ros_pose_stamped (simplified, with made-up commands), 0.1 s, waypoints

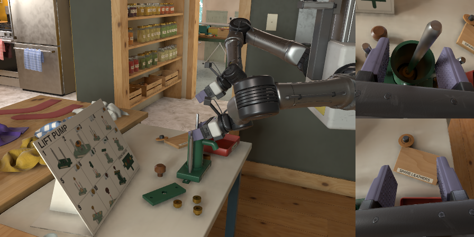R 494 -213 212, 75 -25 -62, -32 -95 0, 57. L 515 60 152, 84 -30 -45, -33 -94 0, 66. Base. Camera 534 1226 617, 4 -94 -33, -100 -5 3
right_pose: {position: {x: 0.4942, y: -0.2129, z: 0.2124}, orientation: {x: 0.887, y: -0.146, z: 0.432, w: 0.072}}
right_gripper: {position: 0.0573}
left_pose: {position: {x: 0.5146, y: 0.0596, z: 0.1524}, orientation: {x: 0.840, y: -0.141, z: 0.517, w: 0.089}}
left_gripper: {position: 0.0657}
base: {forward: 0.0000, left: 0.0000, turn_left: 0.000}

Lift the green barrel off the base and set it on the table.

right_pose: {position: {x: 0.4940, y: -0.2124, z: 0.2119}, orientation: {x: 0.888, y: -0.148, z: 0.430, w: 0.072}}
left_pose: {position: {x: 0.5169, y: 0.0593, z: 0.1513}, orientation: {x: 0.840, y: -0.140, z: 0.517, w: 0.089}}
left_gripper: {position: 0.0258}
base: {forward: -0.0006, left: 0.0002, turn_left: 0.000}
